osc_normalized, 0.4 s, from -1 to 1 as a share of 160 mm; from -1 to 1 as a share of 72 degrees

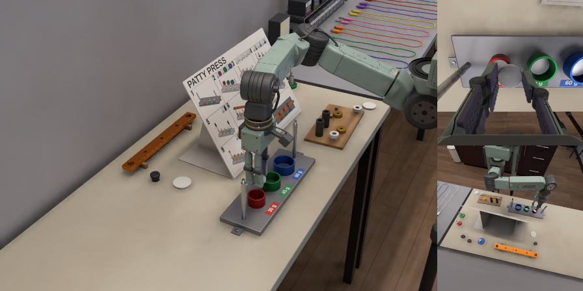R 528 411 955, 0 -1 -100, 0 -100 1, 35. Base. Camera 51 1339 1756, 44 -70 -56, -86 -51 -4

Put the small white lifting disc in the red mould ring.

[-0.021, 0.082, -0.082, 0.000, 0.000, 0.000, 0.46, 0.000, 0.000, 0.000]
